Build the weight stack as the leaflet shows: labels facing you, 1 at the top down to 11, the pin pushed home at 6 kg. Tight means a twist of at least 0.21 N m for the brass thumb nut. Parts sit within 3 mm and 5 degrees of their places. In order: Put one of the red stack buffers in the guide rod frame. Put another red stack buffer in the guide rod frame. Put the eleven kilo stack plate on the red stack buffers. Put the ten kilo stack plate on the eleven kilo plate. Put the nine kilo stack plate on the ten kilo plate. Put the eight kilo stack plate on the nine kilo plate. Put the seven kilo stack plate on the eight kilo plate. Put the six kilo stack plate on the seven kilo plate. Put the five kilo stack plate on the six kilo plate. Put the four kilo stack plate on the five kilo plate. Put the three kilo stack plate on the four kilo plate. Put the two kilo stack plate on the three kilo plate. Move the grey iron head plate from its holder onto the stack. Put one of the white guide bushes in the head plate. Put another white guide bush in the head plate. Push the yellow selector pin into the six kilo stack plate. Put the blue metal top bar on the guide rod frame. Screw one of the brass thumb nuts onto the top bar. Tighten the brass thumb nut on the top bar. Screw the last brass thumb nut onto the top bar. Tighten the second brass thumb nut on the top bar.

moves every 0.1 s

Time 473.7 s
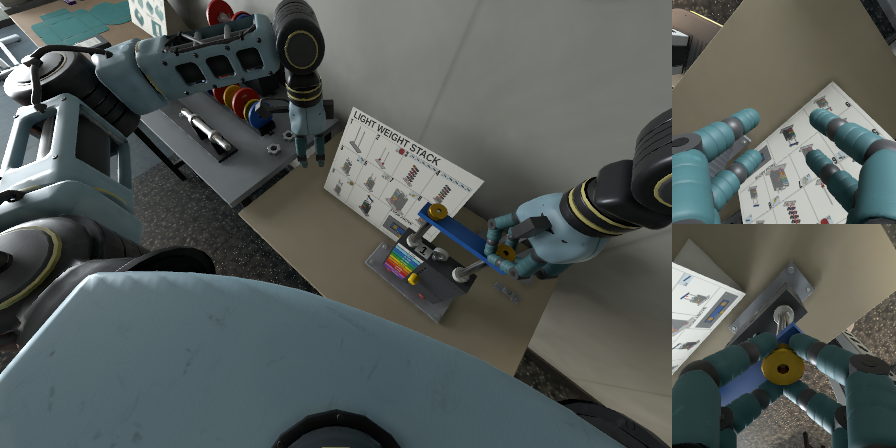C563 R562585279500600500499500400008t519488630i519512630m481505627r481494628e619549231 L481595343499600500493500600037t519527631i519474631m481473631r481526631e409548319

R500499499499571500500t499516492i500475486m500486492r500515491
R500499498500571500500t499517492i500474486m500485492r500517491
R500498498500571500500i500474485m500484491r500517490
R500498498500571500500t499515493i500475486m500486492r500516492e501495499
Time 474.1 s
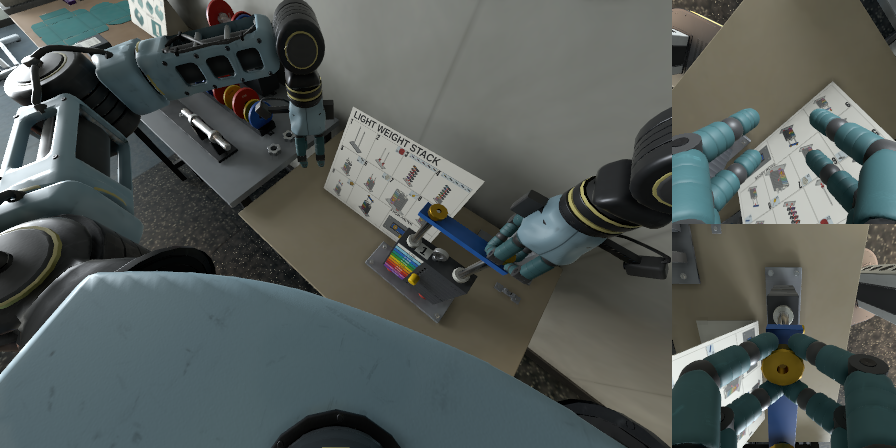C563 R562585279500600500427500432006t520488629i519511630m481504627r481495628e619548231 L481595343499600500493500600037t519527631i519474631m481473631r481526631e409548319

R500498498500571500500t499514493i500477487m500484490r500517490
R500498497500571500500t499513494i500478488m500485491r500516491
R500498497500571500500i500479489m500486492r500515491
R500498497500571501500t498511495i500481490m500487493r500514492
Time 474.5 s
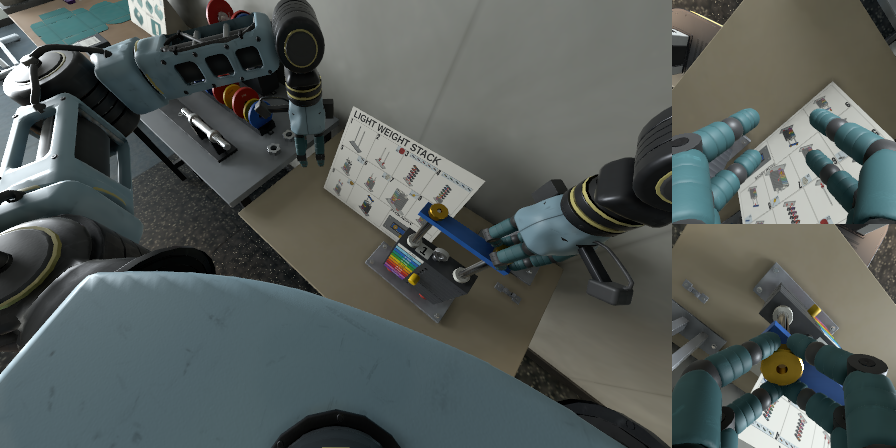C564 R562584279500600500400500506004t520490629i519510629m481504627r481495628e619547230 L481595343499600500493500600037t519527631i519474631m481473631r481526631e409548319

R500498496500571501500t498509496i500482491m500488494r500513493
R500498496500570500500i500483491m500489494r500512493
R499498496500570500500t498508497i500484492m500490494r500511494e500496500
R499498496500570500500i500484492m500490495r500510495e499495498
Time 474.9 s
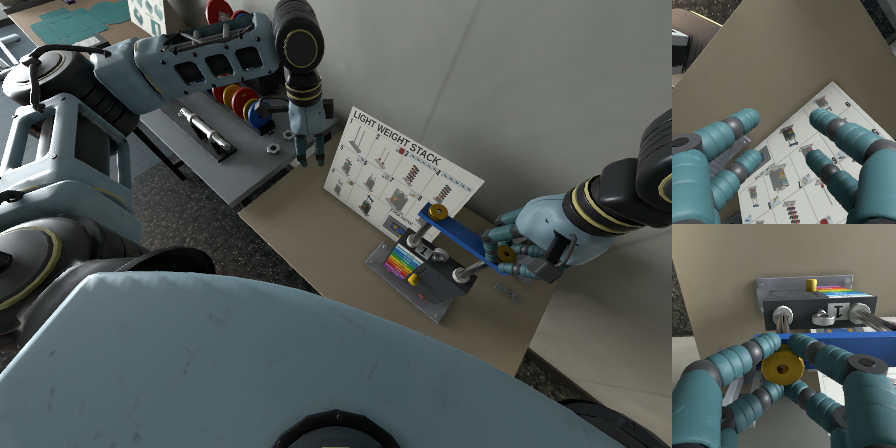C564 R562585279500600500435500576005t520490629i519510630m481504628r481495628e619546229 L481595342499600500493500600037t519527631i519474631m481473631r481526631e408548319

R498498496500571500500t498507497i500485492m500491495e500494499
R498498496500571500500i500485493m500491495r500509495
R498498497500571500500t499506497i500486493m500492496r500507496
R498498497500571500500t499505498i500487494m500493497
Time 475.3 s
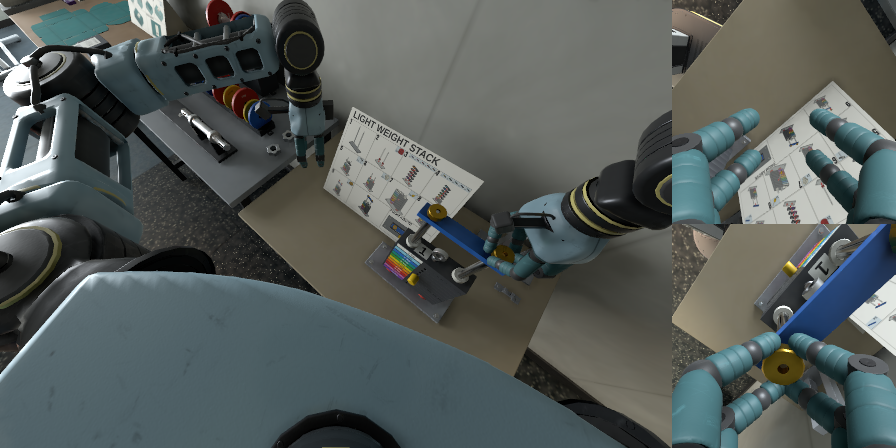C564 R562585279500600500510500599005t520490629i519511630m481505628r481495628e619545229 L481595342499600500493500600037t519527631i519474631m481473631r481526631e408548319

R497498497500571500500r500506497
R497498498500571501500
R497498498500570501500i500488494
R497498498500570500500m500494497r500506497e501495499
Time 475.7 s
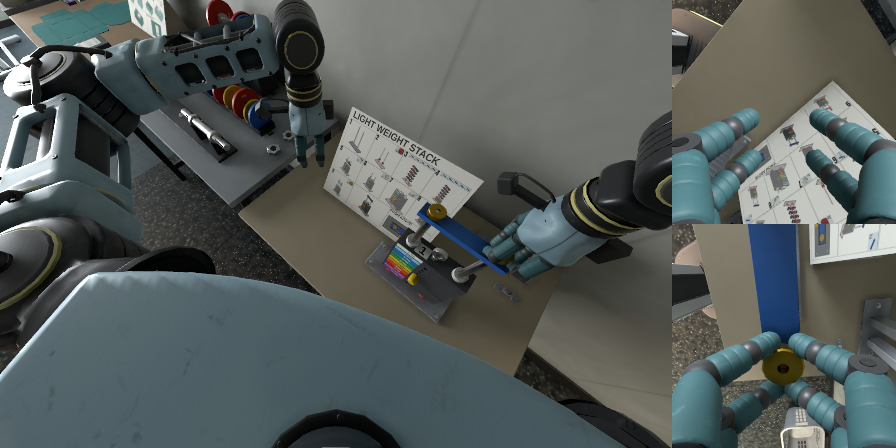C563 R562585279499600500579500562006t520490629i519511630m481505628r481495628e619545229 L481595343499600500493500600037t519527631i519474631m481473631r481526631e408548319

R497498499500570500500
R498498499500571500500
R498498499500567500500
R498498499500549500500
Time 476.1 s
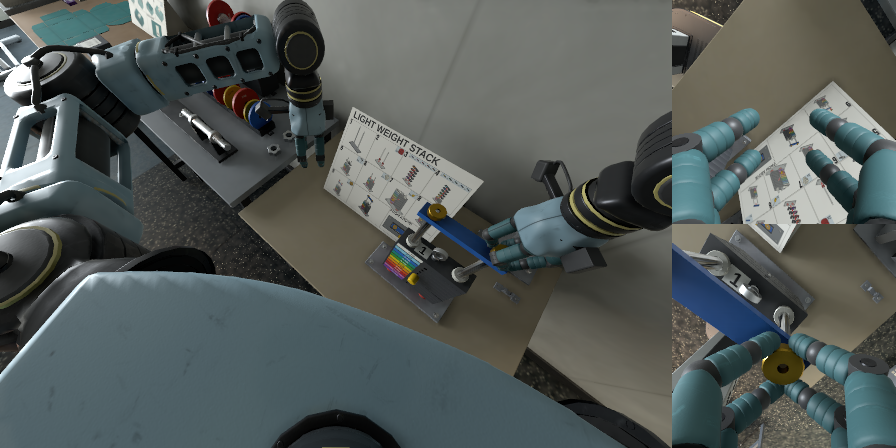C563 R562585279500600500599500487006t520490629i519511630m481505628r481495628e619544229 L481595343499600500493500600037t519527631i519474631m481473631r481526631e409548319

hold
R498498499500510500500
hold
Rt498503499i500490496m500496498r500504498
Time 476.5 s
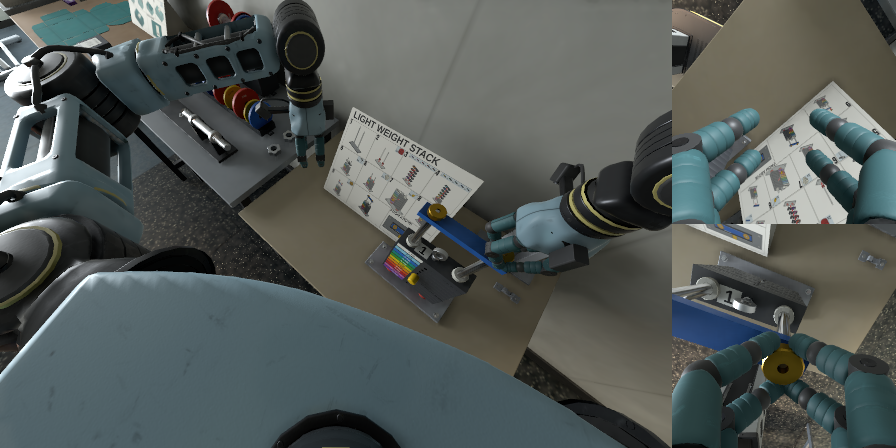C563 R562585279500600500593500464006t520490629i519511630m481505628r481495628e619544229 L481595343499600500493500600037t519527631i519474631m481473631r481526631e409548319

Rt498504498i500489495m500494497r500505497
R499498499500497500500t499503499i500490496m500496498r500503498
R499498499500493500500t499498500i500498498m500504500r500496500
R498498500500479500500t499492502i500506501m500512503r500488503
R498498500500459500500t499490502i500509501m500515503r500485503
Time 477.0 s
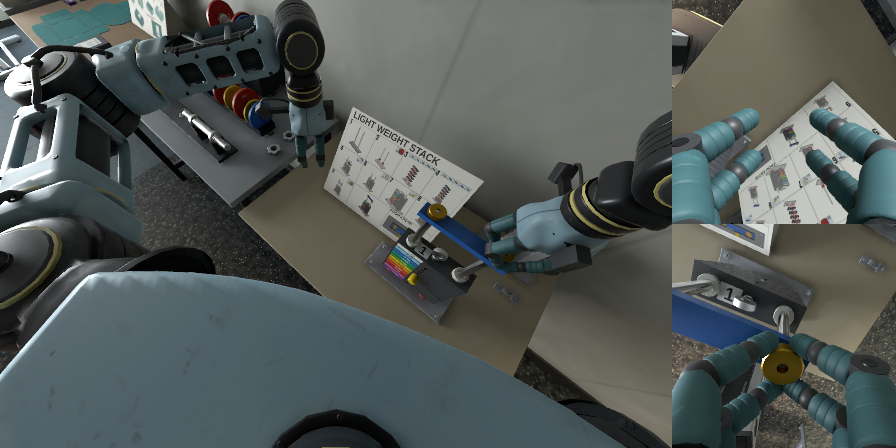C563 R562585279500600500596500471010t520487630i519513630m481508628r481492628e619544229 L481595343499600500493500600037t519527631i519474631m481473631r481526631e409548319

R498498500500442500500t499490501i500510501m500516503r500484503
R499500499500433500500t499495501i500508501e500500500
R500500499500430500500t499498500i500503500m500504501r500496501
R500500498501429500500t499500500r500500501
